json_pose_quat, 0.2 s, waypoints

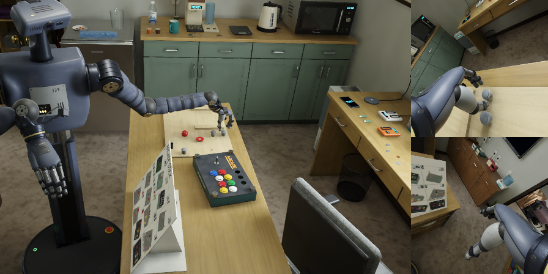R 499 -34 352, 0 0 -100, 97 26 0, 96, tips 15 -12 123, 21 106 124, 4 106 125, -13 107 122, -28 104 102. L -20 827 60, 0 0 -100, 24 -97 0, 41, tips 15 -19 124, 23 -75 126, 6 -75 125, -10 -40 66, -21 -39 60. Base. Camera 1470 -32 1130, -74 38 -55, 41 91 7
{"right": {"position": [0.499, -0.034, 0.352], "rotation": [0.001, 0.608, 0.794, 0.001], "gripper": 0.096, "thumb": [0.015, -0.012, 0.123], "index": [0.021, 0.106, 0.124], "middle": [0.004, 0.106, 0.125], "ring": [-0.013, 0.107, 0.122], "little": [-0.028, 0.104, 0.102]}, "left": {"position": [-0.020, 0.827, 0.060], "rotation": [0.001, 0.992, 0.123, 0.001], "gripper": 0.041, "thumb": [0.015, -0.019, 0.124], "index": [0.023, -0.075, 0.126], "middle": [0.006, -0.075, 0.125], "ring": [-0.010, -0.040, 0.066], "little": [-0.021, -0.039, 0.060]}, "base": [0.000, 0.000, 0.000]}

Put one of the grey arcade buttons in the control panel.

{"right": {"position": [0.500, -0.034, 0.352]}, "left": {"position": [-0.020, 0.827, 0.058], "rotation": [-0.001, 0.993, 0.121, 0.000], "thumb": [0.015, -0.018, 0.124], "index": [0.023, -0.074, 0.126], "little": [-0.021, -0.039, 0.059]}}
